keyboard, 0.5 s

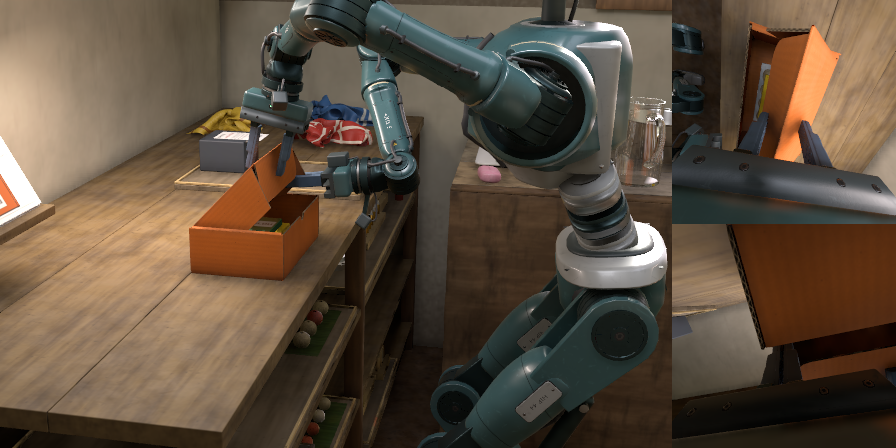R -81 444 1706, -97 12 20, -20 1 -98, 2. L -118 384 1585, -21 98 4, -96 -21 19, 43. Base. Camera 552, 0 30 96, 100 -1 0

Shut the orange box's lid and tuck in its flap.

R> z20 L> x1
